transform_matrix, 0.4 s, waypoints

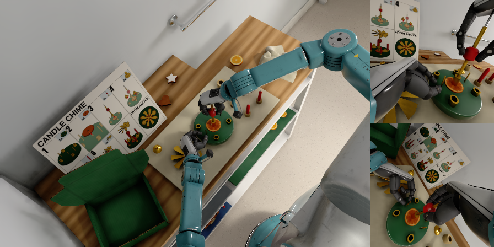R 556 -53 989, 1 0 -100, 87 49 1, 19, tips 14 27 124, 24 61 125, 8 62 125. L 552 13 890, 10 -80 -59, -99 -10 -2, 3, tips 20 -33 123, 18 -59 123, 6 -44 73. Base. Camera 117 328 2027, 40 -24 -88, -69 -72 -12
right matrix: -0.493 0.870 0.008 0.556 0.870 0.493 -0.001 -0.053 -0.005 0.007 -1.000 0.989; gripper: 0.019; thumb: 0.014 0.027 0.124; index: 0.024 0.061 0.125; middle: 0.008 0.062 0.125
left matrix: 0.042 -0.994 0.098 0.552 -0.587 -0.104 -0.803 0.013 0.809 -0.023 -0.588 0.890; gripper: 0.003; thumb: 0.020 -0.033 0.123; index: 0.018 -0.059 0.123; middle: 0.006 -0.044 0.073
base: 0.000 0.000 0.000

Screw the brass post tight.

right matrix: -0.411 0.912 0.006 0.557 0.912 0.411 0.002 -0.052 0.000 0.006 -1.000 0.988; gripper: 0.004; thumb: 0.022 0.060 0.111; index: 0.021 0.047 0.119; middle: 0.005 0.044 0.117
left matrix: 0.066 -0.994 0.085 0.548 -0.609 -0.108 -0.786 0.015 0.790 0.001 -0.613 0.870; gripper: 0.013; thumb: 0.015 -0.027 0.124; index: 0.015 -0.066 0.125
